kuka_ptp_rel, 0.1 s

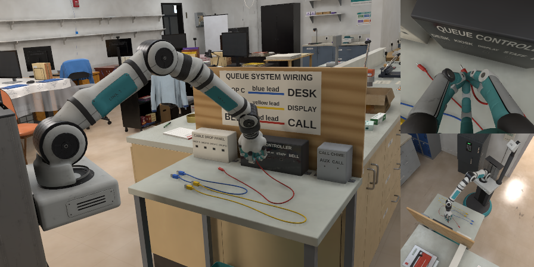R joints 1 52 78 47 31 71, 804 80 943, 43 37 -83, -23 -84 -49, 6, tips 0 -10 145, 9 -3 145, 9 9 146, -8 7 145, -11 -4 145. Torso joints 736. Base. Camera -148 -998 1467, 52 81 -28, 82 -56 -7

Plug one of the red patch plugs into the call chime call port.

PTP_REL {A1 0.18, A2 -0.62, A3 1.54, A4 -0.51, A5 -4.57, A6 1.25}
GRIP(0.0)
